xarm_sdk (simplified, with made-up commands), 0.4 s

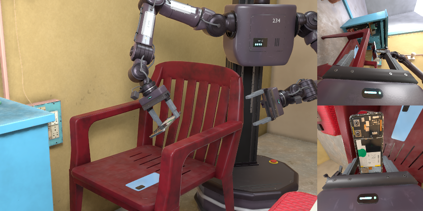R 366 -489 660, 23 51 -83, -56 -63 -54, 75. L 418 -172 696, 31 -93 -21, -18 -27 95, 95. Camera 1723 -757 1056, -96 16 -24, 17 99 0
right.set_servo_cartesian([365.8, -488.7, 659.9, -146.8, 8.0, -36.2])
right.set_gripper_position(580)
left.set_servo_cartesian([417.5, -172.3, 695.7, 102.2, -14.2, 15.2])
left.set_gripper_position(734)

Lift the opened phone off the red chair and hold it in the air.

right.set_servo_cartesian([393.0, -406.8, 730.6, -125.9, 2.1, -20.5])
right.set_gripper_position(520)
left.set_servo_cartesian([442.3, -247.6, 737.3, 79.7, -4.4, -4.4])
